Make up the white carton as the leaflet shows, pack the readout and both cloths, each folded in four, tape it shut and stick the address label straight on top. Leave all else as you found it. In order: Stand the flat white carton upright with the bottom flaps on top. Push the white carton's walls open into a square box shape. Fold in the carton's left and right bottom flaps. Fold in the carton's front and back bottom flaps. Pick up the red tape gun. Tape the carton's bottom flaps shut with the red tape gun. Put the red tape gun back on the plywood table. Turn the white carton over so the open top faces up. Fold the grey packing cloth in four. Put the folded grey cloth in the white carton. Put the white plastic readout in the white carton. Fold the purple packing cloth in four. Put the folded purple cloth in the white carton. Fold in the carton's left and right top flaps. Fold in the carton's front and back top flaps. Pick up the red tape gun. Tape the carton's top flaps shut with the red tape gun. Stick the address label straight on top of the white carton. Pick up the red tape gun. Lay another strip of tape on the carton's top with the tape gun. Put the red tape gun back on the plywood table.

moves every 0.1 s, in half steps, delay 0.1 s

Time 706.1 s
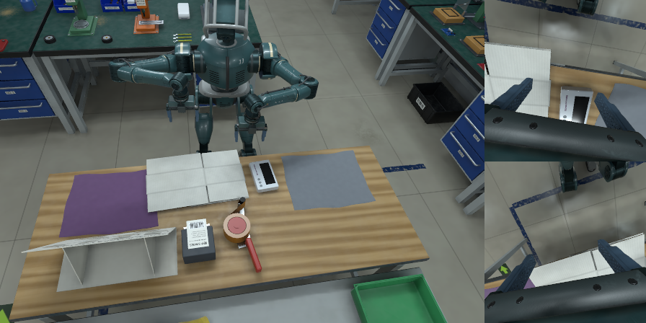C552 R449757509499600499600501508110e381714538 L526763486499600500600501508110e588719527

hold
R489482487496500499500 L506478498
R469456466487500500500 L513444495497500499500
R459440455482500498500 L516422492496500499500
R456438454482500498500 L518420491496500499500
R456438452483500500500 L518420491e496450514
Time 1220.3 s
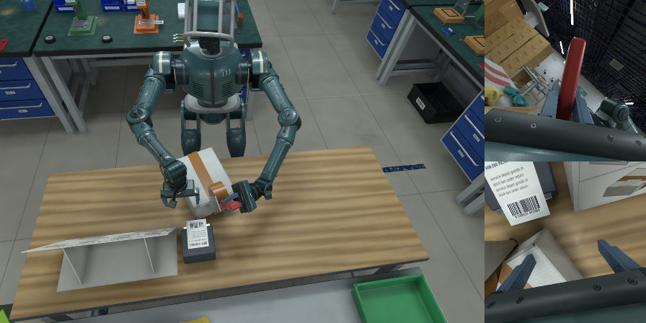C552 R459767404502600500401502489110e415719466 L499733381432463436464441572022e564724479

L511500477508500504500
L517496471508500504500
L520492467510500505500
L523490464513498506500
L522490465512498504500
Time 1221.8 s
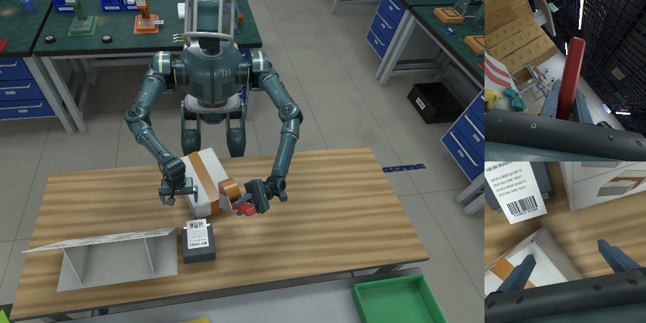C552 R457764405500600500401500489107e413717466 L511718373434467433467432565022e565715480

R458478525500500500460 L537442534497500499500
R459478527500500500460 L538440535
R459478527500500500460 L538440535498500501500
R464480523500500500460 L533446533496500499500
R477488512503500501462 L519468519
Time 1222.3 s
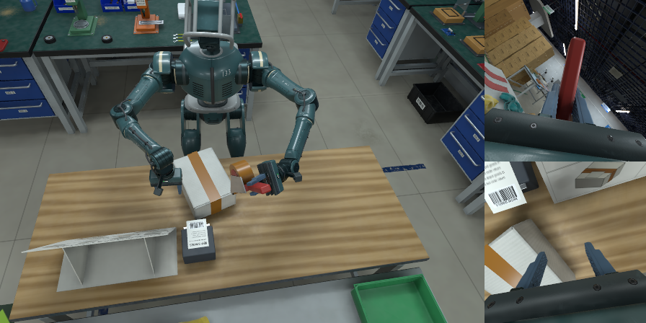C552 R446758411500600499401500490062e399715470 L521702382433466434466434567022e580704489

Re495490504 L506490504
R500502500
hold
hold
L500498500
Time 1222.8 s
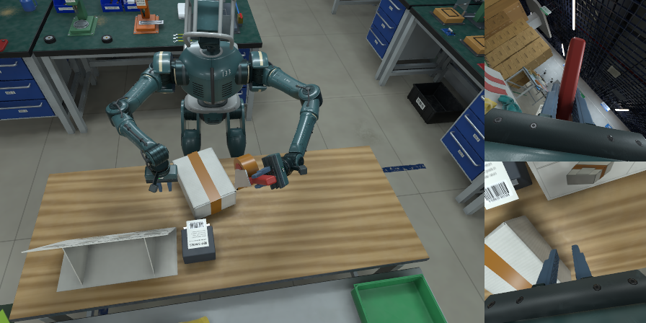C552 R443756413500600500401500490024e396714471 L524698385433465434466436569022e583702491

L500498500
L501498502
hold
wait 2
R502510489492504494500 L501508485507492495500e492490496
R507522476483508489500 L501518468513484489500
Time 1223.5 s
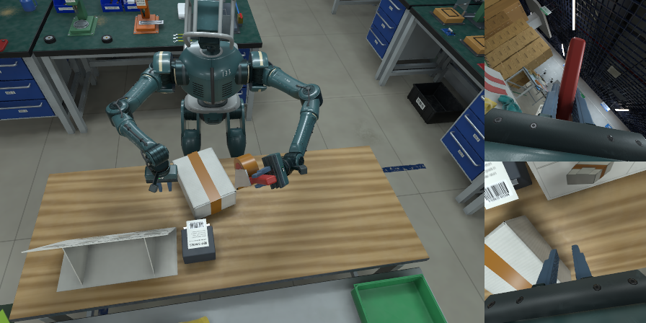C552 R443756413500600500401500490024e396714471 L524698385433465434466436569022e583702491

R507528472480510486500 L502524463514482486500
R508526474480508486500 L505526466514482486500
R508524476482508485500 L506526470514484486500
R507522478484508484500 L508524470515484488500
R506522481484508484500 L509526471517484488500
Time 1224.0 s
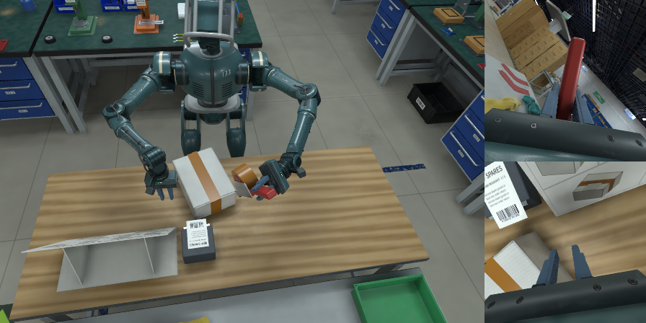C552 R445763406511598483401511497024e391719473 L525704376441481421448434555022e579700489

R506520481484508484500 L508528476517484488500
R509518484485508482500 L510528480516484486500
R508516487485508482500 L510530480516486486500
R507516489485508482500 L510528481517486488500
R507514491487506481500 L512528485517486488500
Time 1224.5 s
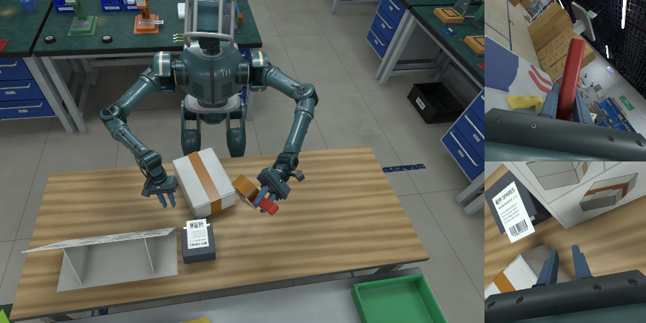C552 R447768401525592468404527502024e385725476 L528713369452500412432436536022e576699487

R508514493489506481500 L513530489519486487500
R509512495489506481500 L511532490519488487500e494510496
R506510498489506481500 L508530493517490488500e498516494
R506508500489506481500 L513528495518488490500e497510497
R506508500491506480500 L511528500519490489500e495502498
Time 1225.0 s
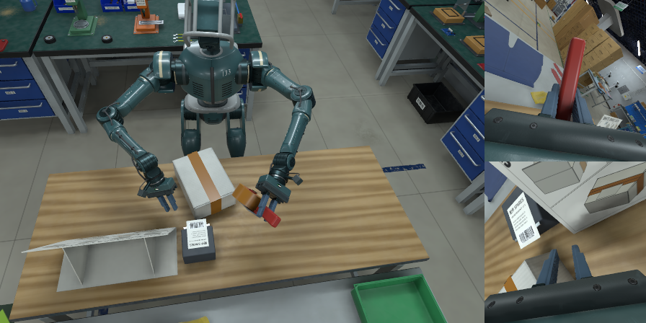C552 R449772399539582457410544503024e380731481 L531721365465520408421442518022e574700486

R505506502492506477500 L513526502519490487500e492498496
R504506505492506477500 L512530504519490487500e490494495
R505504509492506477500 L512530504519490487500
R505500509492506477500 L511528507521490488500
R504500511494506477500 L512530511521490488500
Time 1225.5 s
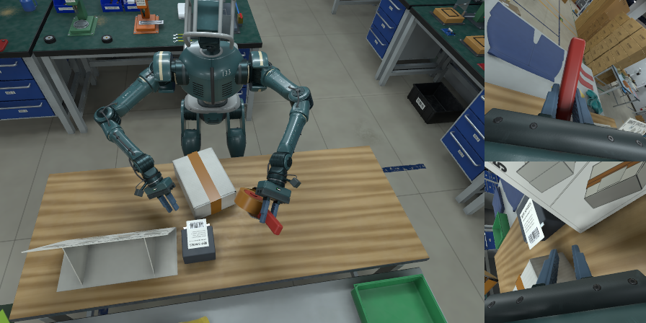C552 R451773400551568448422562504024e374737487 L535730365477539411413451501022e571700484

R502500512493506475500 L511530513521492488500
R500498513493506475500 L512528515521492488500
R502496516495506474500 L512526517521492488500
R500494517495506474500 L511526519523494488500
R498492518495506474500 L510526522524494489500
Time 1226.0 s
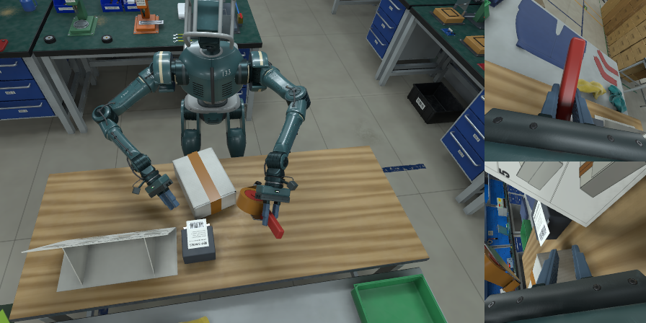C552 R451773403562551441439579504024e368741494 L538738368491557418408464485022e568698483

R497490520497506473500 L511526524524494489500
R495488523496506472500 L511524526524494489500
R493488524496506472500 L509522526524496489500
R492486524496506472500 L508520529524496489500
R492484526496506472500 L507520532524496489500
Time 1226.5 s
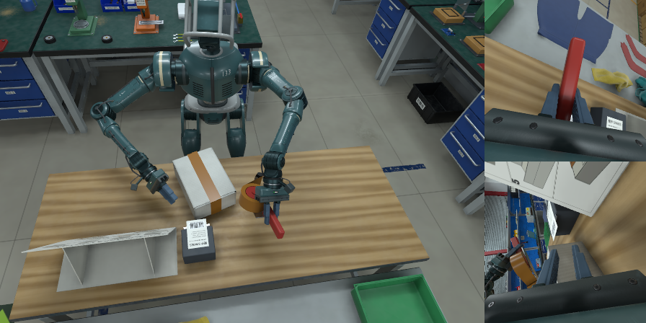C552 R449770409570532436462592504024e363744502 L541746374502574432406479475022e564698482

R490482527498506471500 L507518533526496489500
R490480525496504472500 L506516536526498491500
R488478527496506470500 L505514539525498491500
R485478529498506469500 L504512537525498491500
R485484518497504480500 L503508527518498496500
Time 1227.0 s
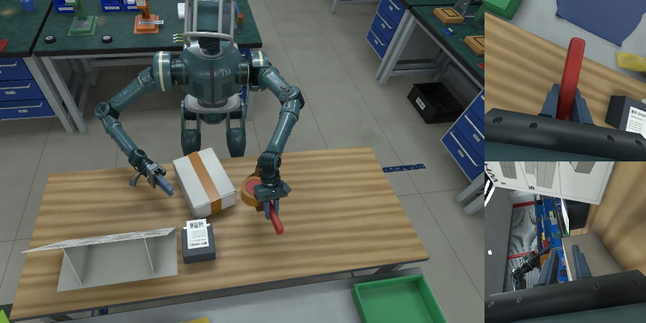C552 R446765416572510431489599503024e362756515 L543751383512586450405495470022e561697481

L501502510508498499500
hold
R500500500
L499498503
hold
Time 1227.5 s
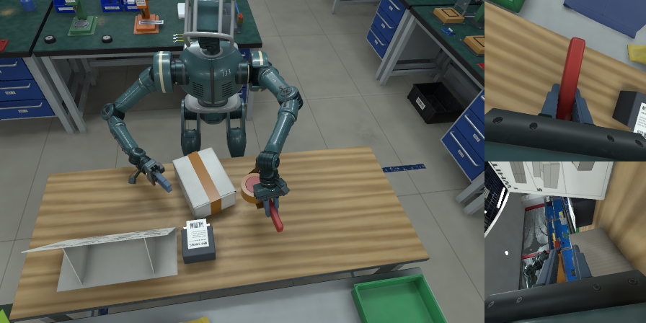C552 R443764418571503429497600502024e364762521 L544752386515589457405500468022e560697481

B503499500
B513496500
B527492500
B536489500
B534489500
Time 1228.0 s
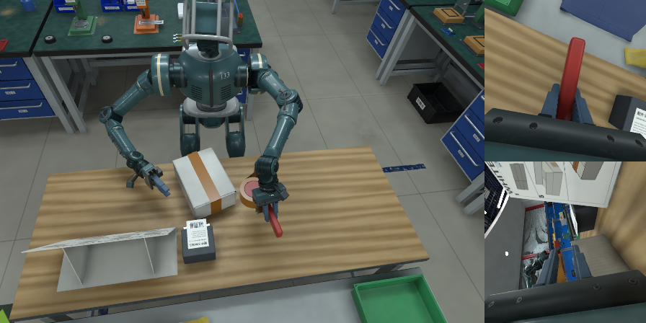C552 R442763411571503429497600502024e363762515 L542752379514589457405500468022e559697475

B522493500
hold
hold
hold
hold
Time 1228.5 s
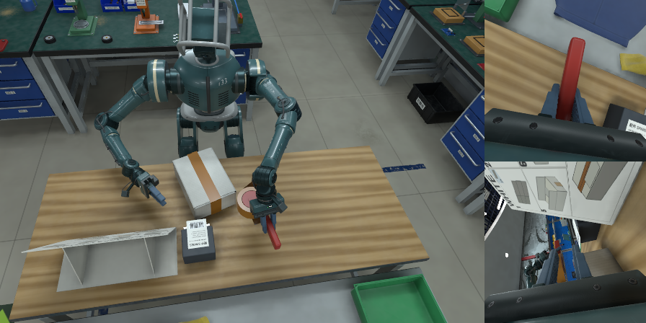C552 R440763403571503430497600502024e361762505 L540752371514589457405500468022e556697465

hold
hold
L487532494
L476568485
L471586483
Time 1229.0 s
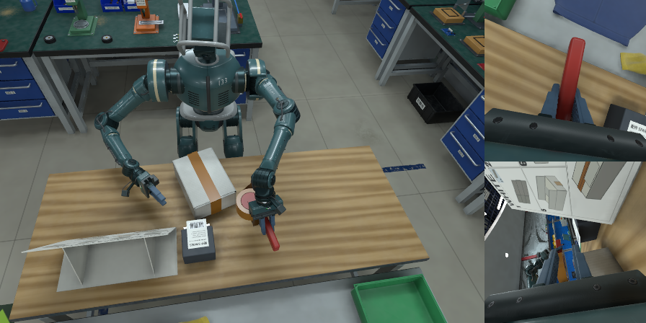C552 R440764403571503429497600502024e361762505 L538757369514589457405500468022e555699464

L471580485
L472578487
L472576487503502501500
L480558492
L487536500
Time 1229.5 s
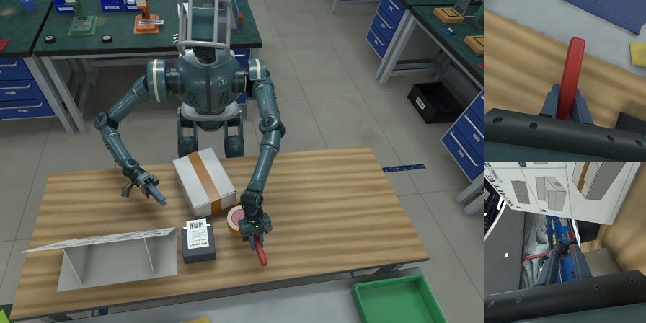C552 R440764403571503429497600502024e361762505 L531780365514589457405500469022e543715459

L492524503
L492526503
L492528503
L492526503
L492518503
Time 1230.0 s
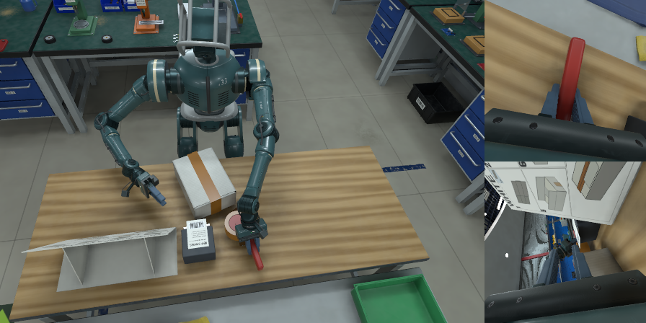C552 R440764403571503429497600502024e361762505 L529789364514589457405500469022e539722459

L496510501
L499508503
L497508503
hold
L499498503
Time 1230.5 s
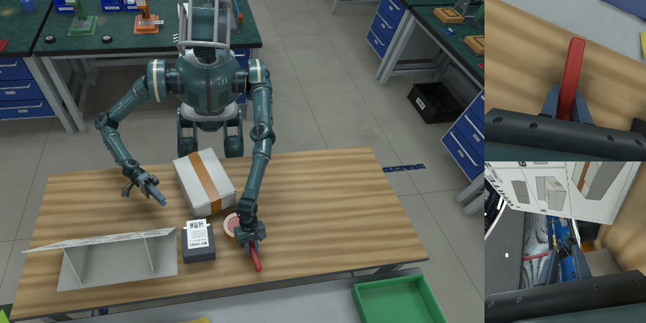C552 R440764403571503429497600502024e361762505 L528792364514589457405500469022e536726459

hold
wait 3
L500498506
hold
hold
hold
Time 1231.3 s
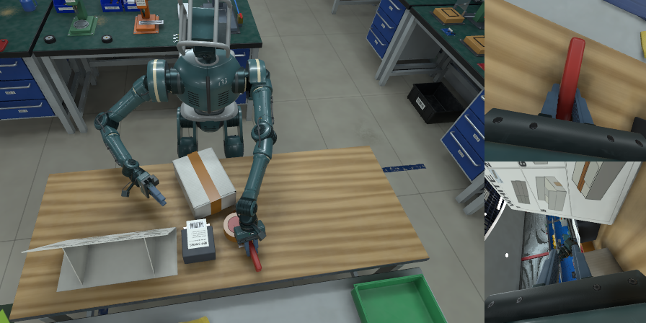C552 R440764403571503429497600502024e361762505 L528793365514589457405500469022e537725459

hold
L499502503500500500533
hold
hold
hold
hold
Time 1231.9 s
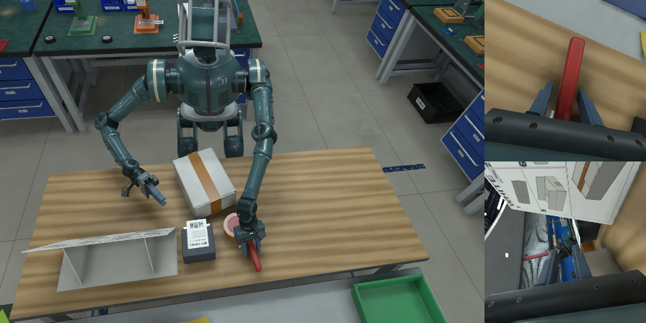C552 R440764403571503429497600502024e361762505 L528793365515589457405500469048e537725459

hold
hold
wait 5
L500496500
L499478504
L499460509
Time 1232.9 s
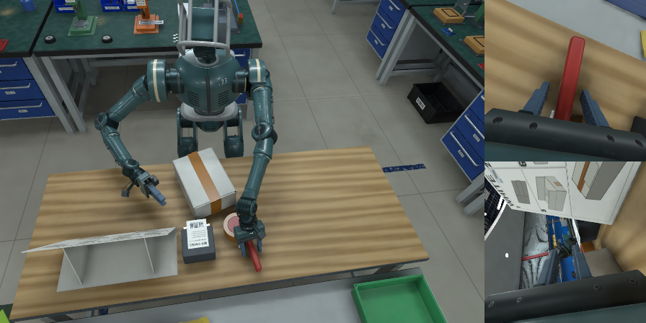C552 R440764403571503429497600502024e361762505 L528792365514589457405500469055e537725459

L498450511
L498450511
L498452511
L496450514501500502460
L488446525503500503460
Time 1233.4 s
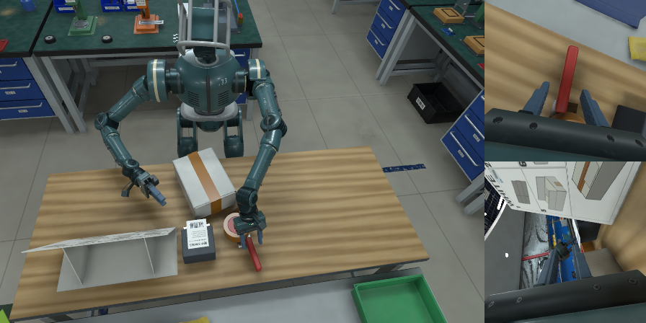C552 R440764403571503429497600502024e361762505 L527779368514589457405500469055e545713460

L478440535507500502460
L476438540510498503460
L477438542511498502466
L479438541511500502500e505450513
L472440542510500503500
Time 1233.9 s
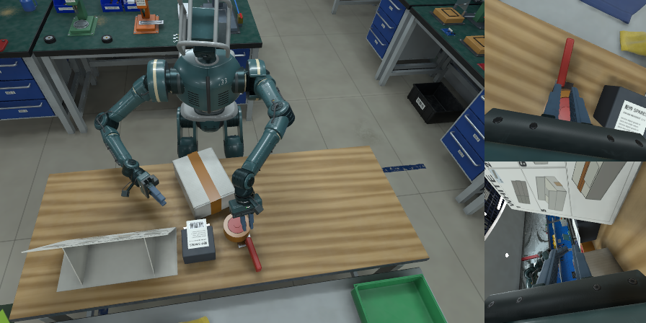C552 R440764403571503430497600502024e361762505 L521762378512592464405500468012e550700463

L463456545508498504500
L451474547507498502500
L444482547505500502500
L441480548505500502500
L445480549504500501500
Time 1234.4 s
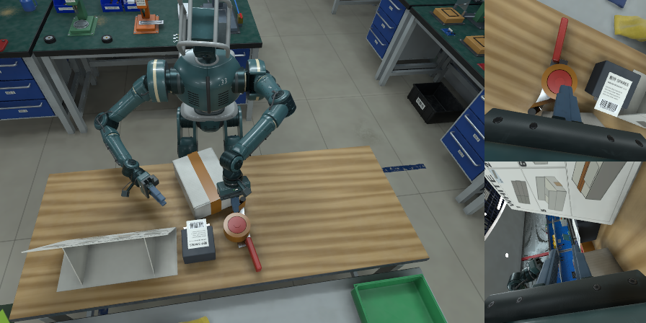C552 R440764403571503430498600502024e361762505 L509752391510595469405499467000e550690466

L444482547504500501500
L444482547507500502500
L443482550507500502500
L445480549505498502500
L443480548505498502500
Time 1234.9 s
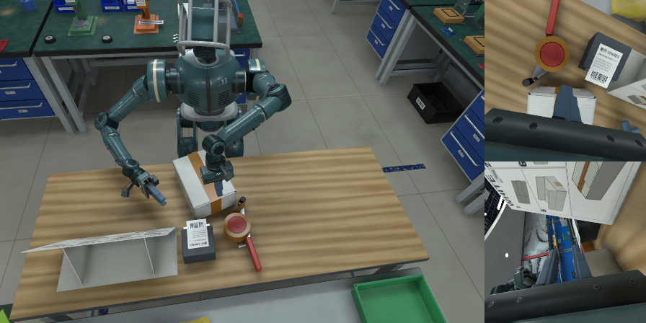C552 R440764403571503429497600502024e361762505 L493747404509596474406500467000e545684467

L444480547504500501500
L448482544504500501500
L469490528
L490496508
L500500500
